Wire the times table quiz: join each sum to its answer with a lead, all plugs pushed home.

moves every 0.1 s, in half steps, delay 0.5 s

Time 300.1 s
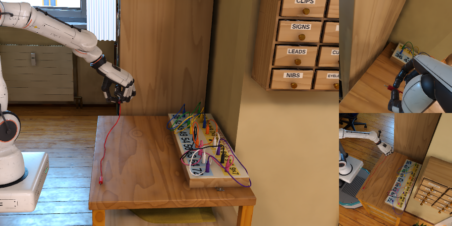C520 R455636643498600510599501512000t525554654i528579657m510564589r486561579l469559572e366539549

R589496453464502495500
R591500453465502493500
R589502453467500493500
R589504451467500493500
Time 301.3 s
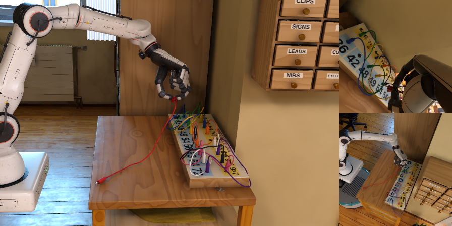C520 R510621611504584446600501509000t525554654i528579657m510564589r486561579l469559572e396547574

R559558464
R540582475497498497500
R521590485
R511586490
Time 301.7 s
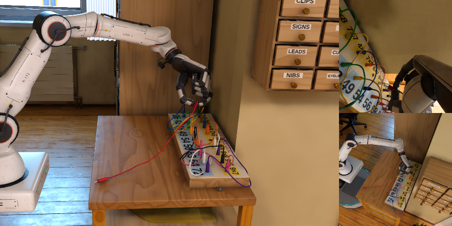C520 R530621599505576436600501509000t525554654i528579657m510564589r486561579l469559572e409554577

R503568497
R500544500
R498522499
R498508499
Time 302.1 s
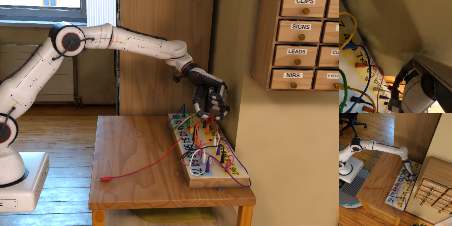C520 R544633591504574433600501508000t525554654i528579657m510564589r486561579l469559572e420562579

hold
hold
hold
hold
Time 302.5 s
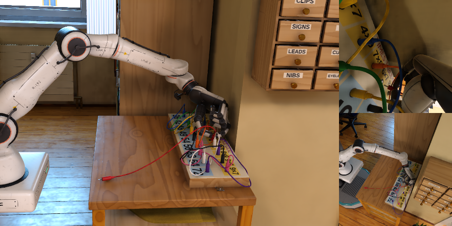C520 R546647590505573432600500509000t524554654i528579657m510564589r486561579l469559572e423565580

R500500500
R502498501
R500498506
R497500510
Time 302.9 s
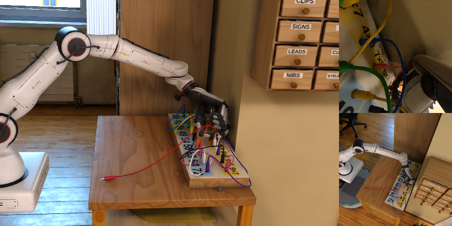C520 R546648590506573432600500509000t524554654i528579657m510564589r486561579l469559572e423565580

R495502511
R496504507
R497506505
R497508503
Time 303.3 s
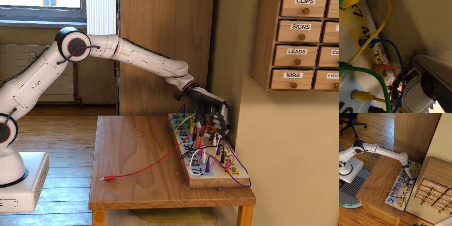C520 R546648590506573432600500509000t524554654i528579657m510564589r486561579l469559572e423565580

R494504507
R493500513
R492498516
R493498521
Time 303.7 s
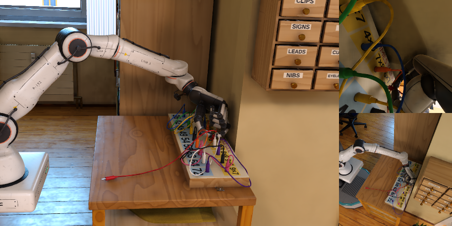C520 R546648593506573432600500509000t524554654i528579657m510564589r486561579l469559572e423566581

R494500523
R493504521
R493508511
R494508500
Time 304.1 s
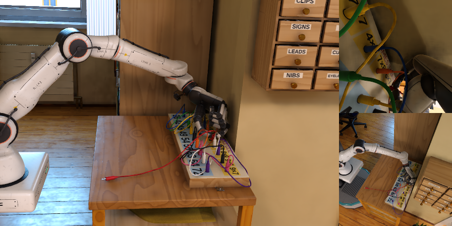C520 R545648594506573432600500509000t523554654i528579657m510564589r486561579l469559572e423567582

R495508497
hold
R496504499500500500500
hold
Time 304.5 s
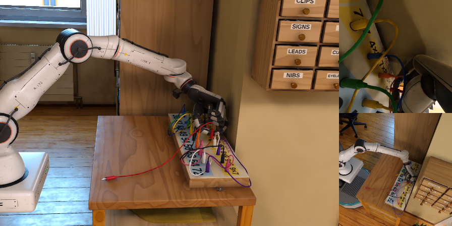C520 R545648598506573432600500509000t523554654i528579657m510564589r486561579l469559572e423567584

hold
R497508497t503513494i501485492
R497510495t503509496i501489494m500499503r499499502l501499502
R497510495t502502498i500498497m499499508r500497509l501497507
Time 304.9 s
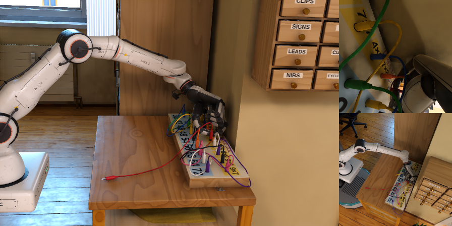C520 R544649599506573432600500509000t523554654i528580657m510564589r486561579l469559572e423568584

R497506495t502497500i500503499m499498514r500498509l501498508
Rt502496500i499504499m499499512r500498511l501498509
R499498496t501495501i499504500m500500508
Rt500496501r500498504l501499504
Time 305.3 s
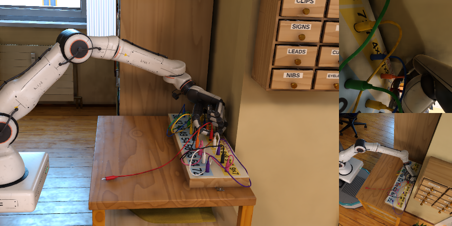C520 R544649599507573432600499509000t523554654i527580657m510564589r486561579l469559572e423568584

R499490498t500499501r500499502
R499474496i500499500l500500501
R500458492t500504500i500498501
R500466492t500506500i500496501
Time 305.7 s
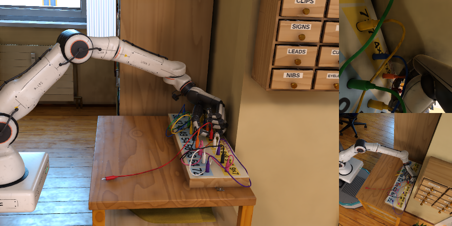C520 R544650599506573432600500509000t524552654i526582656m509561602r486558589l469556581e424568584

R499488496i500495500
Rt500504500i501494500
R498500499t500503500i501494500
R498502499t500499499i500499499
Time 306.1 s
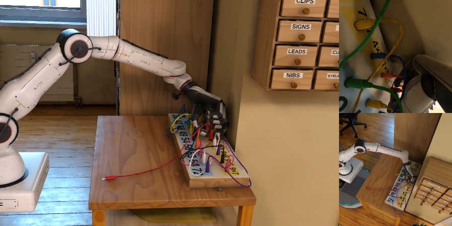C520 R545647598506573432600500509002t525549655i526584656m509562605r486557594l470555585e423566583

R499504498t501505497i501494496m500500498r500501498l501500499
R497514497t501511495i502489494m500499495r500500496l501500496
R497520497t502515493i503486492r500500496
R495524497i502486493m500500495r500500496l501501496
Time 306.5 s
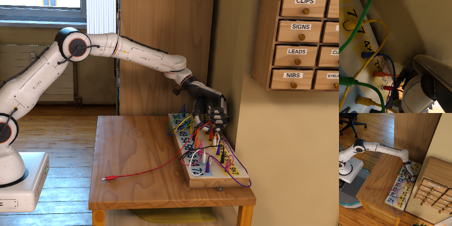C520 R545644597506573432600500509000t525555655i526580657m509562605r486557594l470556585e422566583

R493528494m500500495r500500496l501501496
R493528494r500501496
R495522495m500500496r500501496l500501497
R493524494m500500496r500501496l500501497
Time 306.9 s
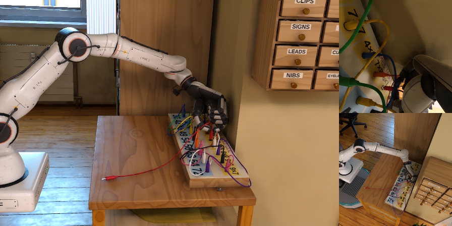C520 R545645597507573432600500509000t524555654i526579657m509562603r486557592l470556583e423566583

R493524496
R491524494m500500496r500501496l500501497
R491522494
R495514495m500501497r499501497l500501498
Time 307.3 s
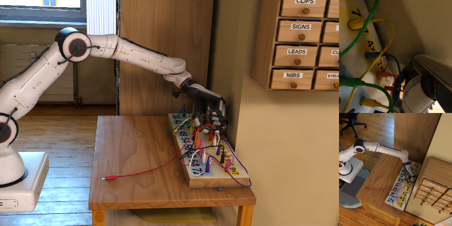C520 R545646598507573433600499509000t523555654i526579657m509561597r486557587l470557578e423566583

R499506498m500502498r499502498l500501498
R501506498
hold
R499506498
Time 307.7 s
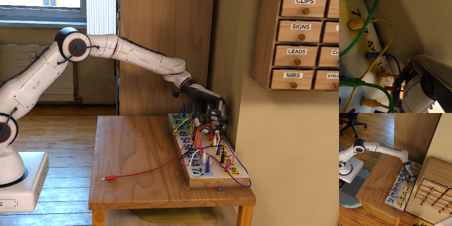C520 R545647598508574433600498509000t523555654i526579657m509562592r486558583l470558575e423566583

hold
Rt503514493r500501500
R497506495t503509495i502491495m500500503r500500502l501499502
R497508495t502501498i500499498m500498510r500498509l501497507
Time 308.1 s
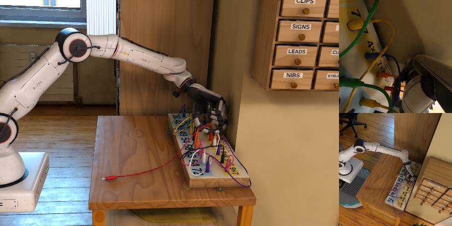C520 R545646598507573433600499509000t523555655i526578657m509563589r486560580l469559572e423567583

R497506495t501495500i499505500r500498508l501498508
R497502497502502501500t501494500i499507500m499499512l501498509
R496488507t501493501i499507501r500500503
R496464522t501496500m500501506r500500503l501498504
R495438534501496498500t500499500i500501500r500500503l500500502
R494420540504490499500t500501500r500500503l500500501
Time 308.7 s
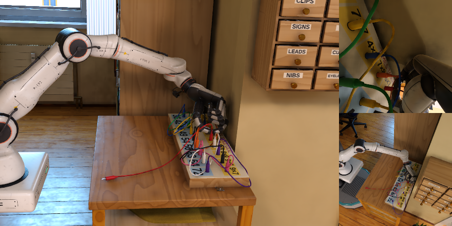C520 R545646598507573432600499509000t523554654i526578656m509563593r486559582l469558575e423567583

R480404530510482503500r500500503
R466402510514474504500r500499502
R454432486516472502500i500499500
R450472470517474505500
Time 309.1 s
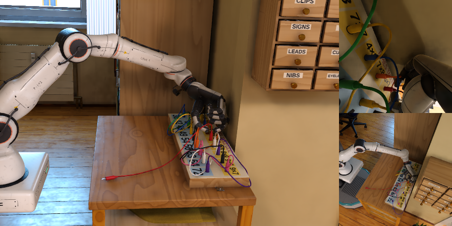C520 R544644600506574433600500508004t524548654i525585656m509561604r486558590l470556583e423567584

R449498466515476506500
R449498464515476506500
R451498467516474508500
R453498465516472508500
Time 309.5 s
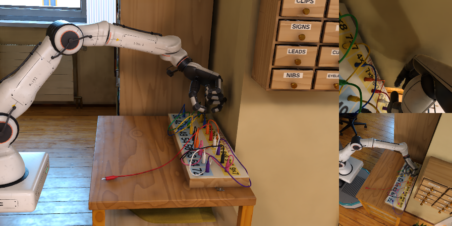C520 R541626606514577438598500521004t525549654i525585657m509562605r486558593l470556584e414558580

R457498466516472510500
R459498467516472510500
R464498470514474510500
R472498474512478509500
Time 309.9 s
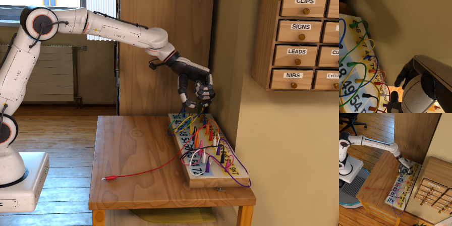C520 R531623601522584450592500540003t525549654i525585657m509562605r486557593l470556584e399546567

R475500477512480511500
R476500479510480511500
R476500479510480509500
R474500479510478511500
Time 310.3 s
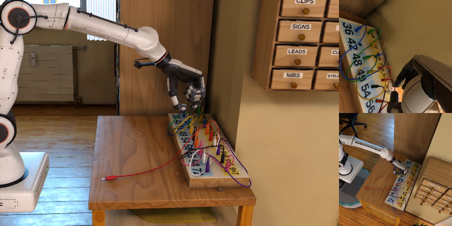C520 R521624595526590465580500559003t525549654i525585657m509562605r486557593l470556584e387541558

R471500476511474513500
R470500474511470515500
R468500473510468517500
R468500473510468519500
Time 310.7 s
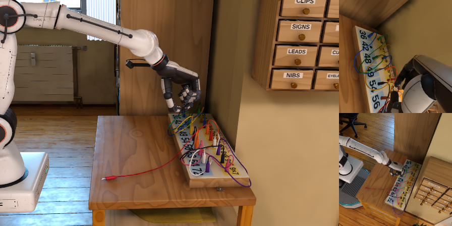C520 R515624590525594476568500573003t525549654i525585657m509562605r486557593l470556584e382540553

R468500473510466519500
R470500474507468520500
R468502473507468522500
R468504473505468522500
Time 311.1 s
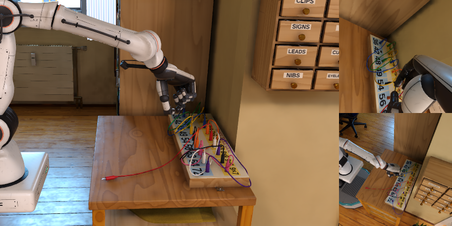C520 R510624586521597486554500584003t525549654i525585657m509562605r486557593l470556584e383540552

R466502473503468521500
R463502474501468521500
R463504474501468521500
R462504472500468523500
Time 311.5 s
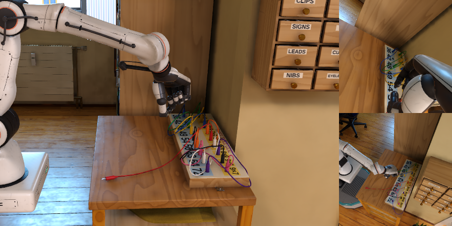C520 R502624581510599497529500596003t525549654i525585657m509562605r486557593l470556584e391542549

R446506461497460526500
R426510452494452531500
R413518444492454531500
R411528444491460527500
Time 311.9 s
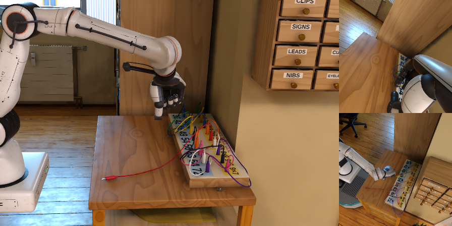C520 R495625576499600500508500600003t525549654i525585657m509562605r486557593l470556584e397544548

R418538448493470521500
R427546454494480517500
R445548465495488511500
R464542478496496507500
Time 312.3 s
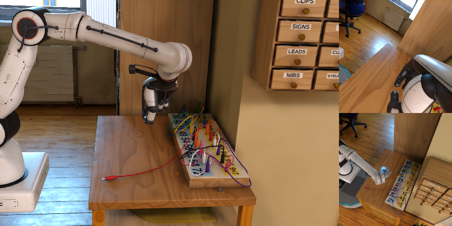C520 R482626568483599496477500597003t525549654i525585657m509562605r486557593l470556584e404547547

R482526489
hold
hold
hold
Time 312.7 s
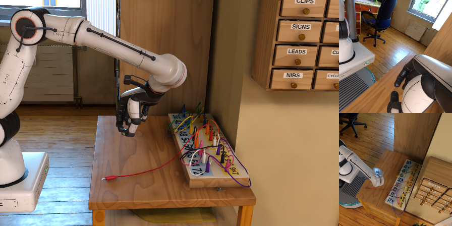C520 R464634556473595487455500589003t525549654i525585657m509562605r486557593l470556584e402546546

R502502484501502496500
R507504465504504493500
R514512448507506487500
R516524440507506481500
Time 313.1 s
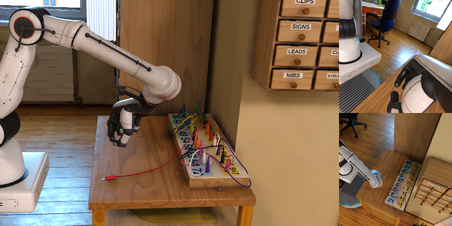C520 R460640553471594485454500589003t525549654i525585657m509562605r486557593l470556584e402546546

R513544450504504486500
R511558466
R507558479
R503542488
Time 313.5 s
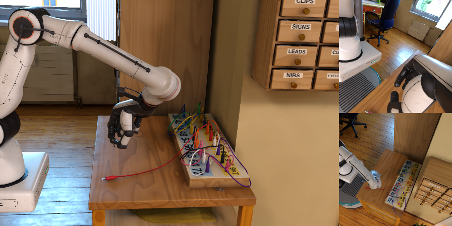C520 R461641548474596487455500590003t525549654i525585657m509562605r486557593l470556584e402546543

R499522496
hold
hold
hold
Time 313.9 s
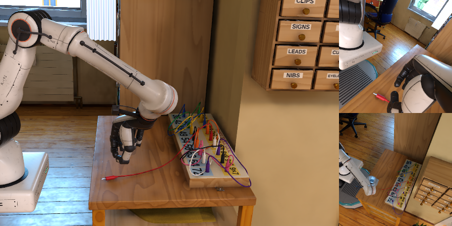C520 R465650539480598491458500591003t525549654i525585657m509562605r486557593l470556584e405548540

R498498499
R491502496
R486504492500502500500
R484510492
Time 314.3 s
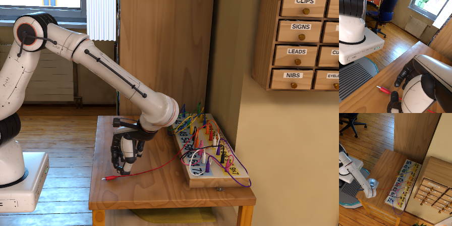C520 R465656538480598490458500591003t525549654i525585657m509562605r486557593l470556584e407549539

R481516493500502500500
R485520494
R491516496
R494512498
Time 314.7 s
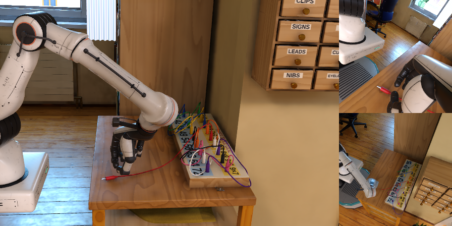C520 R465656537480598490458501591003t525549654i525585657m509562605r486557593l470556584e407549539

R498510499
R500508500
R498506499t500502500i500497500
Rt500505500i501495500
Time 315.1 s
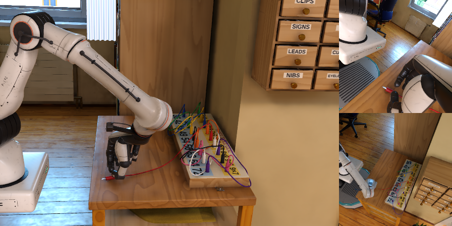C520 R461659536480598491459501591003t525549654i525585657m509562605r486557593l470556584e406548539

hold
Rt500504500i501495500
Rt500499500i500499500
R499500502t500502498i500496497m500500498r500500499l501500499
